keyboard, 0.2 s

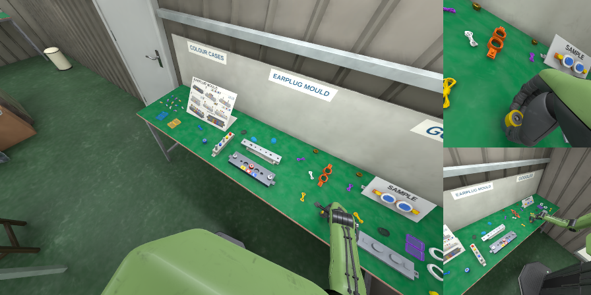R 521 798 166, 0 100 -1, 84 0 54, 23, tips 15 27 124, 24 65 125, 6 66 125, -10 40 66. Base. Camera 832, 0 81 58, 100 0 0

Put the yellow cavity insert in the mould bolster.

> r3 x16 thumb 1 6 -1 index 0 -2 0 middle 0 -2 0 ring 0 0 -2
